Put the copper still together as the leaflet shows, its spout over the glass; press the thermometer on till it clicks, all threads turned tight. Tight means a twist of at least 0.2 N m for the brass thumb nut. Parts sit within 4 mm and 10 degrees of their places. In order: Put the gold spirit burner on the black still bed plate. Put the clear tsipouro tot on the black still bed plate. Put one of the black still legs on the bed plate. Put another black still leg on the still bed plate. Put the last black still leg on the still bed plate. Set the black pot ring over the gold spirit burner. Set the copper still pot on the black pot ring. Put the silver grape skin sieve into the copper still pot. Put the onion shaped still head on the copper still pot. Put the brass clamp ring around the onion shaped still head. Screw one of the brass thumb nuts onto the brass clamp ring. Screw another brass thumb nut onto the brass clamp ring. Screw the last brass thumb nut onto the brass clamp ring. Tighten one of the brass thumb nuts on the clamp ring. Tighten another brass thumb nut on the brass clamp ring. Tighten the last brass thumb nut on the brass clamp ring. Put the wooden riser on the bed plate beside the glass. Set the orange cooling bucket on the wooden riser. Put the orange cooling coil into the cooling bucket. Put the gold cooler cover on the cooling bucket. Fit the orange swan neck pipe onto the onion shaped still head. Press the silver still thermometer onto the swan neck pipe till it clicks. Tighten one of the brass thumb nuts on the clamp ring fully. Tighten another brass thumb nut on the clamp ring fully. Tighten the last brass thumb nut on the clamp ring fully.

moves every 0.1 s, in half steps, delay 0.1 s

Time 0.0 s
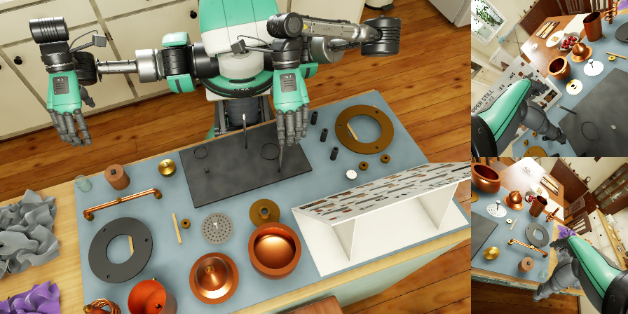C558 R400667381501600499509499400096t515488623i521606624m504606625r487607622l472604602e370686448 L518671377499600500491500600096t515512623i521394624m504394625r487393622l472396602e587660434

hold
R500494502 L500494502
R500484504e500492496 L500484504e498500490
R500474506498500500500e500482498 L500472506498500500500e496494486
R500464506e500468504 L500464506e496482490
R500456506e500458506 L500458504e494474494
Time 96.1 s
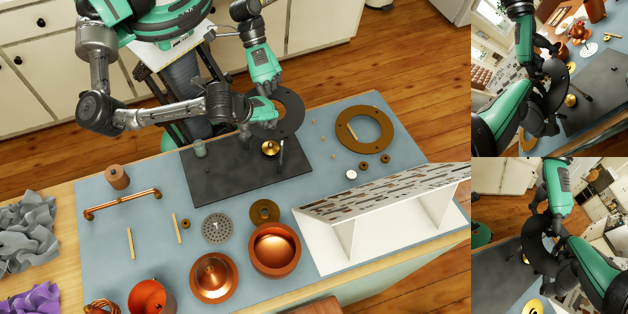C558 R505678378505600496573500568026t515517609i517572607m506545563r490543556l478542551e412660381 L508681407512599497475506597023t517477606i518423608m506455562r490457556l478458551e549648499

R506506500502502496500 L500510498
R506508500 L500512496500504498500
R504508500 L498514498t504473490i505530482
R502510502 L494514500
R502512504 L496516500
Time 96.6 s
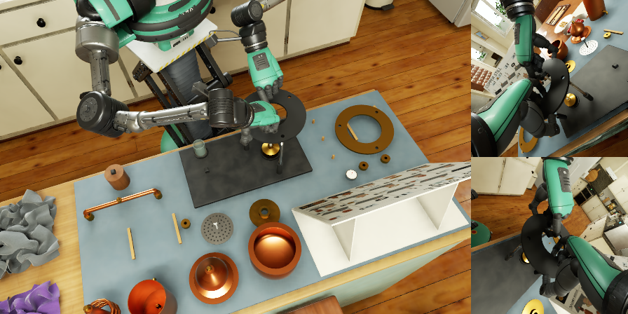C558 R505682378505600496574499568026t515517609i517572607m506545563r490543556l478542551e412661381 L509684406513599498476505597023t518477606i517423607m506455562r490457556l478458551e549649498

R500516502e492502500 L496520500
R500528502 L496530502
R500540502t507533486 L496542502t502472489i506528485
R502550502 L496552502
R502560502t507534485i504475490 L496562504t502471488i505527488
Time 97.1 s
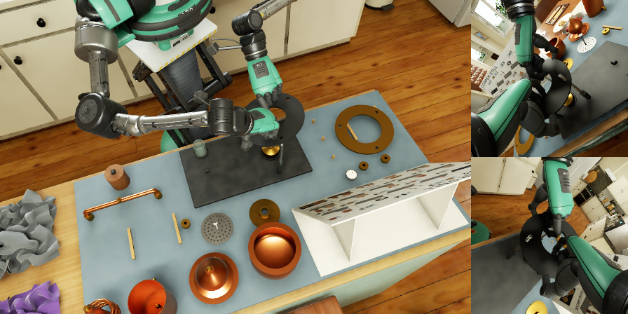C558 R505689378507600497573497568026t515516610i518570604m506545563r490543556l478542551e410664382 L509691406514599497476506597023t519478607i517425604m506455562r490457556l478458551e549653499

R504578502t504534484 L498580502t502471486i505527489
R504598500 L500600502e496534504
R510506488502500502500 L510506490504500502500
hold
R512504488500500508500 L508508488502502502500
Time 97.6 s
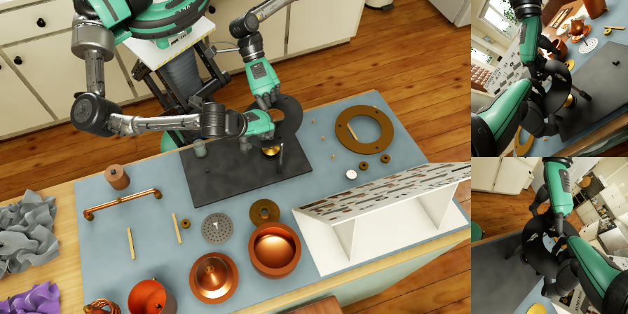C558 R505690378514599496573492568024t512517609i519569604m506543561r490543556l478542551e407666382 L509692406516598492475511596023t517477606i517423605m506455563r490457556l478458551e549655500

hold
hold
R512504492 L506504492
R512500492500504506500 L508500492504500502500
R514494492500504508500 L508494492506502502500
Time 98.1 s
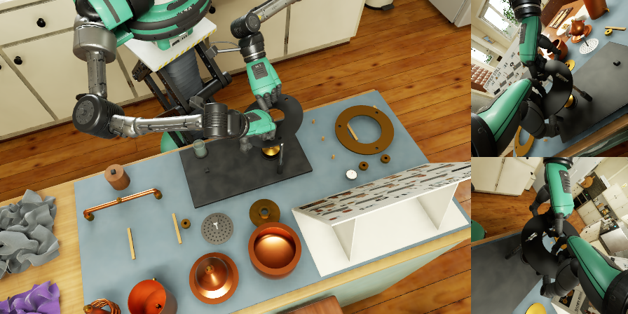C558 R505690378512599496572493569025t514517609i520570605m506544562r490543556l478542551e408666382 L509692406516598492476512596023t518478607i517425605m506455562r490457556l478458551e549655500

R514486492500504508500 L508488492506502502500t502469485
R514480490500504508500i502475487 L508482492504500502500
R514472490500504506500 L508476494504500502500
R514466490500504506500 L508472494504500502500
R514468492i501474484 L508470492502500502500
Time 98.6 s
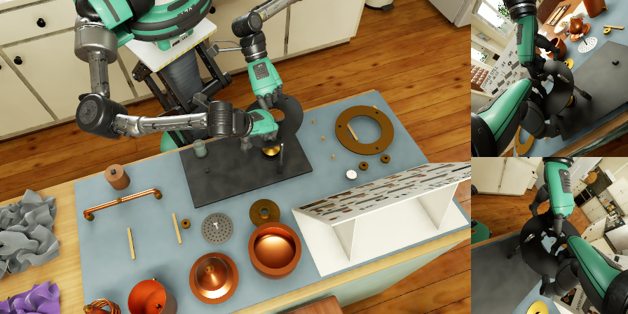C558 R505688377507600497573497568024t515518610i521570607m506545563r490543556l478542551e410664382 L510691405514599496476507597024t519480609i518427606m506455562r490457556l478458551e549654499

R514462494500502502500 L508464494502500502500
R514458496500504502500 L506464496502500502500i504526485
R512458496502504502500 L506466498
R510456500i503474481 L504466502496500502500
hold
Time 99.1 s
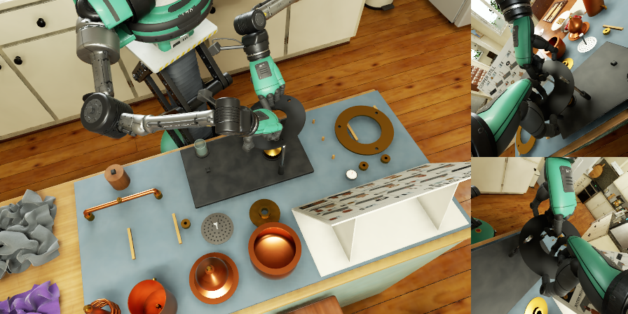C558 R506687376500600496573502568024t515517611i520570609m506545563r490543556l478542551e414662382 L511688404512599502476501597024t518479609i516426609m506455562r490457556l478458551e548652497

L498452506
Lt502470482i506528481e502484502
L492474512t501490495i507527478
Lt501495503i508530475
Lt501496504i507530475
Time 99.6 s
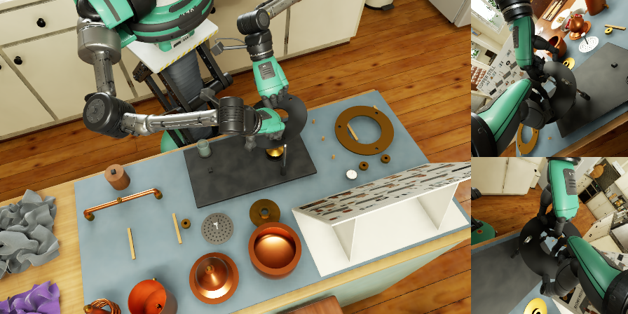C558 R507686376500600497573502568025t514518611i518571610m506545563r490543556l478542551e415661382 L512687403512599503476500597000t520449593i517432611m506455562r490457556l478458551e548651497

Lt501494499i508530474
R488496508500500500500t502504501 L494494510500500498500t501493495i508530474
Rt502503503i507470477 Lt501490493i508532472
Rt501503502i507472479 Lt501491496i507530475
R482484496500502498500t501507496i506472481 L490484518496500500500t501494499i507529476
